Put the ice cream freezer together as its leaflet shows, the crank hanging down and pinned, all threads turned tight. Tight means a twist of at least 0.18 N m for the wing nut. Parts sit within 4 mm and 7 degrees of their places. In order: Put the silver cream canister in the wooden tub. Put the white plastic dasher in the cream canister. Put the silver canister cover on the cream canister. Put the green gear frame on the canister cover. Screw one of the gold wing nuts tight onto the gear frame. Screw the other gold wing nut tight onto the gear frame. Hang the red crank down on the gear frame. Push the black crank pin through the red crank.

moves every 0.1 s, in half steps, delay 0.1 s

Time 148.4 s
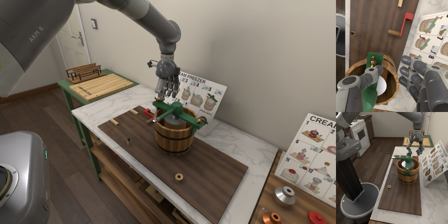C534 R502598430500600500551500586041t500466675i530530678m500530678r470530678e451491355

R466500470
R457500484
R456500504e472490504
R460500522
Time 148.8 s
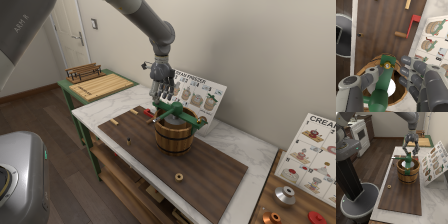C534 R495598424500600501550499586040t500466676i530530678m500530678r470530678e447484350

R473498537t500501500
R490498543t500501500
R511500542
R527502535t500502500
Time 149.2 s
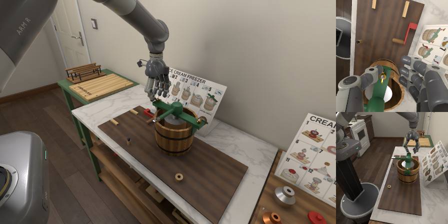C534 R490598432500600500550500586042t500465676i530530678m500530678r470530678e444486354

R540502522t500503499
R546500505
R542498485t500504499
R534500469
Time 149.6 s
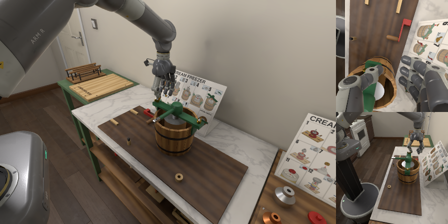C534 R499598435500600500551500586039t500468676i530530678m500530678r470530678e449493358

R518500457
R501500453
R480500461t500498501
R464500471
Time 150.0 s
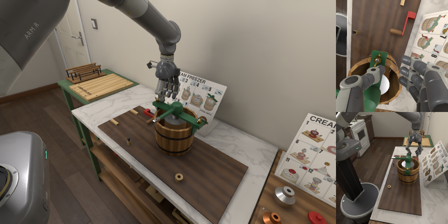C534 R500598426500600501551499586036t500471675i530530678m500530678r470530678e449486352

R455500490t500497501
R455498506t500497501
R464500524t500497500
R473500539t500497500
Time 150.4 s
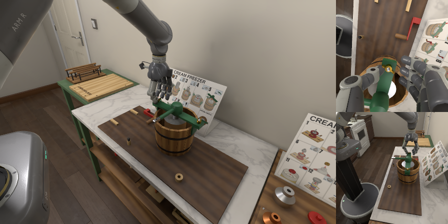C534 R492598426500600500550499586039t500468676i530530678m500530678r470530678e445483351

R492500543
R512500544
R532500532
R541500518t500503500
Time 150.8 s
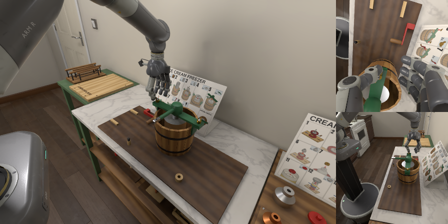C534 R492598435500600500550500586043t500464676i530530678m500530678r470530678e445489356

R545500500
R543500483t500504499
R532500466
R518500459
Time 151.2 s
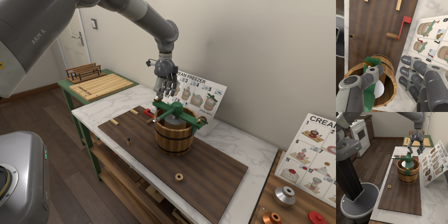C534 R501598434500600500551500586039t500468676i530530678m500530678r470530678e450493357

R507500471
Rt500499501
Rt500498501
hold
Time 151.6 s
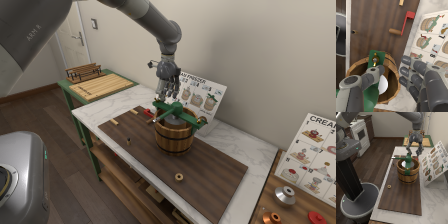C534 R502598429500600500551500586037t500469675i530530678m500530678r470530678e451489354

R497500497t500498501
R488500483t500497501
R476500470
R463500473t500496501
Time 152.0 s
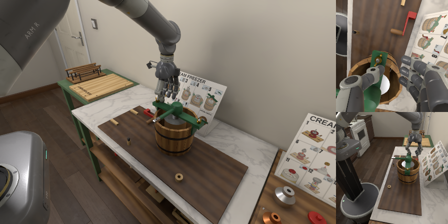C534 R501598427500600500550500586038t500469676i530530678m500530678r470530678e450488353

R455500490
R457500510
R464498520t500504500i500496500m500495500r500495500
R487500501t500501499i500489500m500489500r500489500
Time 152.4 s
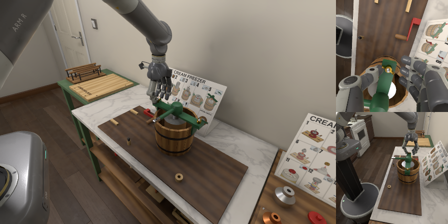C534 R492598426500600500550500586041t500466677i530530678m500530678r470530678e445483351

R507502477t500507498i500498500m500498499r500498499
R512500476t500516495i500495498m500495498r500495498
R504500491500504500500t500523493i500492497m500492497r500492497
R500500502500526500500t500500502i500498501m500498501r500498501
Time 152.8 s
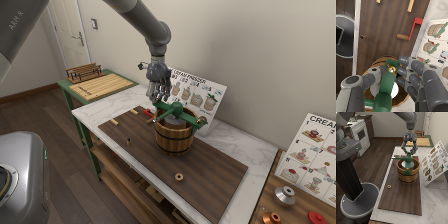C534 R492598423500600500551500586023t500477674i530523677m500523677r470523677e445482350

R500500502500552500500t500498504i500499502m500499502r500499502
R500500500500568500500t500497502i500502501m500502501r500502501
R500502500500576500500t500504499i500498499m500498499r500498499
R500500500500578500500t500506498i500497499m500497499r500497499e473506518
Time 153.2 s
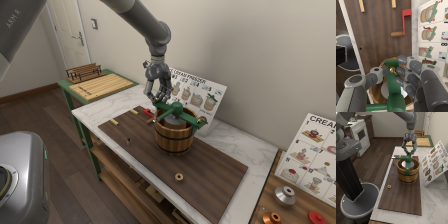C534 R492598423500600500581500558019t500478675i530521678m500521678r470520678e442482351

R500500500500578500500t500506498
R502500500500578500500i500498500m500497500r500497500
R502500500500578500500t500506499i500498500
R502500500500580500500t500507498m500496499r500498499
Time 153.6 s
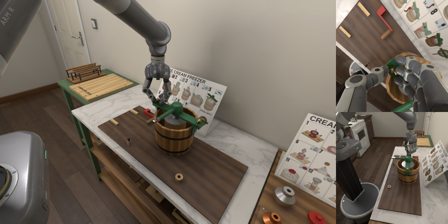C534 R492598423500600500600500493015t500481675i530518677m500519678r470517677e436484356

R502500500500578500500t500506498
R502500500500574500500t500504499m500497499r500499500
R504500501500568500500t500502499i500501500m500498499r500501501
R502500500500558498500t500501500m500498500r500502501
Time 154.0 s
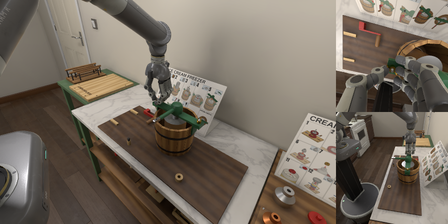C534 R491598423499600500584501445015t500481675i530517677m500519678r470516677e432485358

R502500499499548498500t500501500i500502501m500499500
R504500499500538500500t500500501r500502501
R504500501500528500500
R502500499500516500500
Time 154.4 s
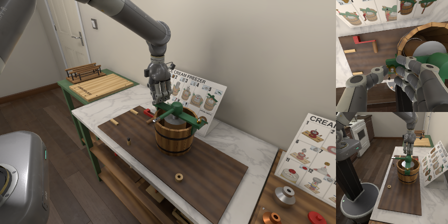C534 R491598423500600500559500419017t500479676i530519678m500520678r470518678e429487360

hold
Ri500501500
Rr500501500
R504502501500504500500t500500499m500499500
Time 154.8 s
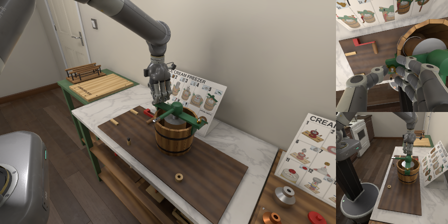C534 R491598423500600500557500418017t500479676i530519678m500520678r470518678e429487360

R504502501500520500500
R504500499498534500500
R502500500498526500500
hold
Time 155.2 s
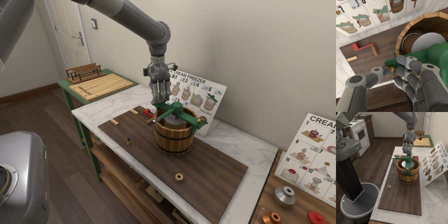C534 R492598423500600499543500410018t500479676i530520678m500520678r470519678e427488361

R502500499500504500500
hold
hold
Rm500499500
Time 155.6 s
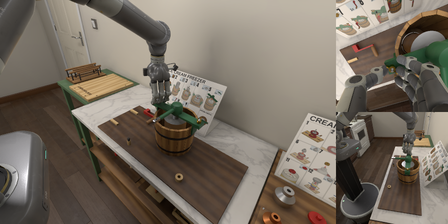C534 R492598423500600500542500409018t500478676i530520678m500520679r470519678e427488361

R502498500t500499500i500501500m500501500r500501500
R502486500t500498500i500503500m500503500r500503500
R501472504500504500500t500499500i500501500m500501500r500501500
R487458530500518500500t500500499i500502500m500500499r500502500
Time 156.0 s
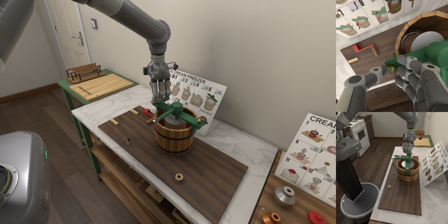C534 R492596424500600499542499409023t500476676i530521678m500523679r470520678e427487361

R474462560500534500500i500501500m500501500r500502500
R465492580500550500500t500499500m500501500
R462528586500560500500
R469564573500558500500
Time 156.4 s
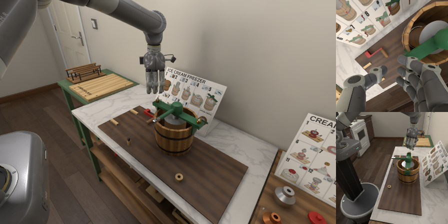C534 R486591437500600500513500401023t500476675i530522678m500523678r470522678e424492365

R474588558502554500500
R478598548502552500500m500500499
R479600546502550500500
R479600544502550499500
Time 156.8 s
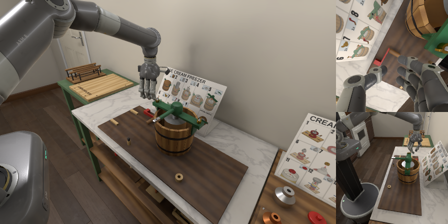C534 R480610450499600499471499404023t500476676i530522678m500523678r470523678e422510376

R482596543502548499500
R483582537502540499500
R489564528502532500500
R492542519502520500500
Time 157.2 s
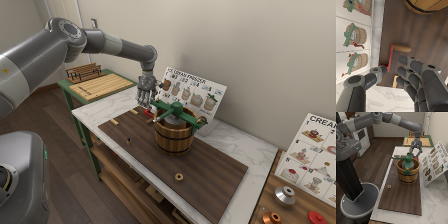C534 R476629459500600499441499419023t500476676i530522678m500523678r470523678e423529382

R496526509502512500500
R499512504
hold
hold
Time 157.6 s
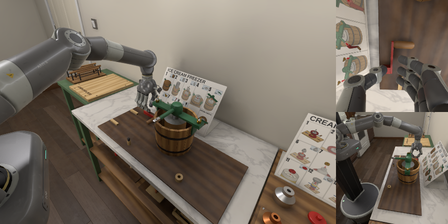C534 R475634462500600499434499425023t500476676i530522678m500523678r470523678e424535383

hold
R500518500
R500538500t500503500i500496500m500497500r500496500
R500554500t500504500i500495500m500496500r500495500
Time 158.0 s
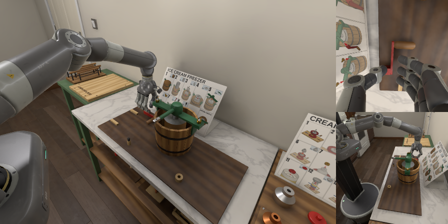C534 R476638461500600500434499425023t500476676i530522678m500522678r470522678e425538383

R498556500t500504500i500495500r500495500
R500542500502500499500t500504500i500495500m500496500r500495500
R500522500t500504500i500495500m500496500r500495500
R500508500t500504500i500495500r500495500
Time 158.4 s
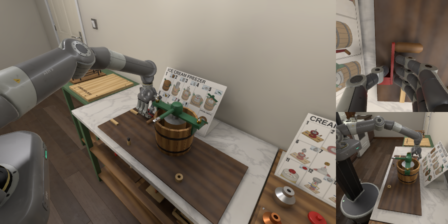C534 R476648462500600500434500425013t500481676i530515678m500517678r470515678e425543384

Rt500504501i500495500m500496501r500495500
R500500498t500504501i500495500m500496501r500495500
Rt500505500i500498500m500495500r500494500
Rt500500499i500500499m500494500r500500499
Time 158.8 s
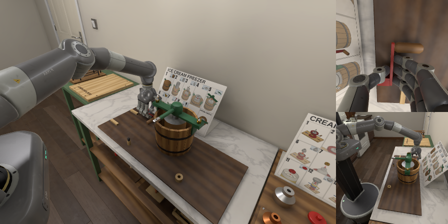C534 R475648461500600501434500425005t500484677i530511679m500513678r470511679e425543384

Rt500500499m500494499
Rt500506498i500496499m500498499r500495498
Rt500515494i500492497m500495497r500491497
R500498500t500522490i500489496m500492496r500488496
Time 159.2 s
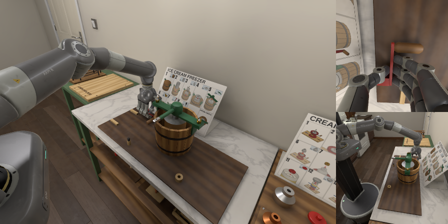C534 R475648461500600500434500425003t500484676i530511678m500511678r470510678e425543384

R500484500t500524488i500488495m500490495r500487495
R499464498t500523489
R495444487
R488430471t500522490e459430492
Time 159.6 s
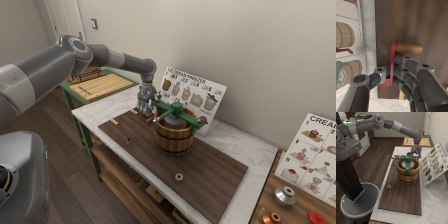C534 R475643461500600501434501425001t500486676i530511678m500510678r470510678e424540384

R481416450i500487495e444412487
R476408435
R474406428
R474406426
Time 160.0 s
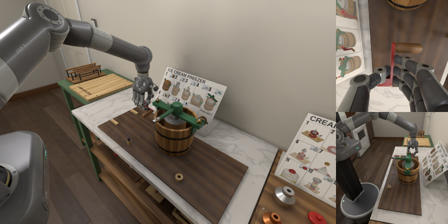C534 R471624449500600502434501425001t500486676i530511678m500511678r470510678e413520380

R474408424498500501500
R475410420501498506500
R481418413506498512500
R487426405508500518500
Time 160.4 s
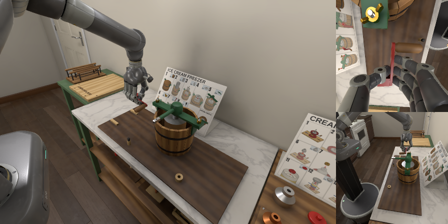C534 R465605432497600504435502424001t500486676i530511678m500511678r470510678e403497368

R491440397515500526500
R496452392521498532500
R503466390524498538500
R509476391527498543500e584454437
